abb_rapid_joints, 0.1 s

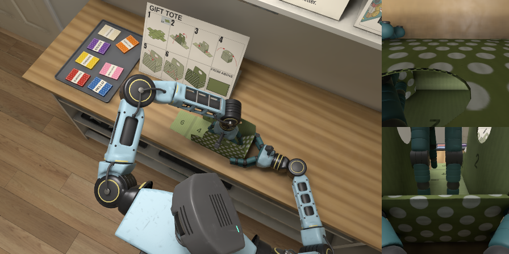R joints 24 37 -40 94 120 -56 7, 454 -20 833, 3 98 -18, 100 -3 0, 112, tips 18 -71 127, 19 70 127, -19 66 129, -19 -66 129. L joints 114 19 -121 99 -69 65 158, 447 49 849, 0 0 -100, 2 100 0, 112, tips 19 66 131, 19 -66 131, -19 -67 131, -19 66 131. Torso joints 603. Base. Camera -18 -29 1929, 38 18 -91, 45 -89 1
T_ROB_R: MoveAbsJ [23.6,37.3,-39.6,94.3,120.4,-55.7,7.4], vmax, fine, tool0;
T_ROB_R: g_MoveTo 111.7;
T_ROB_R: Set_thumb [18.2,-70.6,126.8];
T_ROB_R: Set_index [18.6,69.7,126.8];
T_ROB_R: Set_middle [-18.6,66.3,129.0];
T_ROB_R: Set_ring [-18.6,-65.9,129.0];
T_ROB_L: MoveAbsJ [114.2,19.0,-121.2,99.0,-69.1,65.5,157.8], vmax, fine, tool0;
T_ROB_L: g_MoveTo 111.7;
T_ROB_L: Set_thumb [18.8,66.0,131.2];
T_ROB_L: Set_index [18.6,-65.9,131.1];
T_ROB_L: Set_middle [-18.6,-66.8,131.2];
T_ROB_L: Set_ring [-18.6,66.3,131.2];
Set_torso [603.0];
Set_base [0.0,0.0,0.0];

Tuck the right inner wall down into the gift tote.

T_ROB_R: MoveAbsJ [23.6,37.2,-39.6,94.1,120.5,-55.8,7.2], vmax, fine, tool0;
T_ROB_R: g_MoveTo 111.5;
T_ROB_R: Set_thumb [18.2,-69.6,127.8];
T_ROB_R: Set_index [18.6,66.8,128.8];
T_ROB_R: Set_middle [-18.6,57.3,132.0];
T_ROB_R: Set_ring [-18.6,-57.9,132.0];
T_ROB_L: MoveAbsJ [113.4,16.0,-120.2,96.9,-68.5,65.7,158.8], vmax, fine, tool0;
T_ROB_L: Set_index [18.6,-65.3,131.2];
T_ROB_L: Set_middle [-18.6,-69.8,129.9];
T_ROB_L: Set_ring [-18.6,66.2,131.3];
Set_base [0.2,-0.2,0.0];
